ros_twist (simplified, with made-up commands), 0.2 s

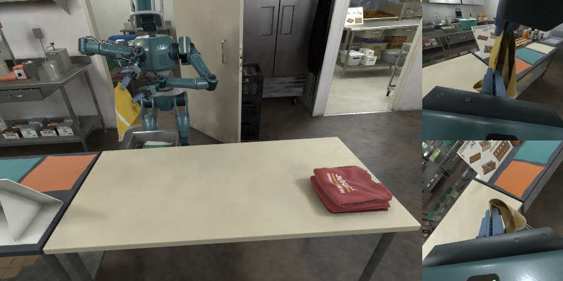R 544 -82 1135, 69 -39 -61, -63 -74 -24, 3. L 530 -47 1057, 77 -60 -20, -63 -74 -24, 3. Base. Camera 1708 356 1524, -85 0 -53, 2 100 -5

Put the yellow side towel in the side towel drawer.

right_twist: {linear: {x: -0.008, y: -0.012, z: 0.006}, angular: {x: -0.66, y: -0.04, z: 0.11}}
right_gripper: {position: 0.000}
left_twist: {linear: {x: -0.009, y: -0.067, z: -0.013}, angular: {x: -0.66, y: -0.06, z: 0.14}}
left_gripper: {position: 0.001}
cmd_vel: {linear: {x: 0.000, y: 0.000}, angular: {z: 0.00}}
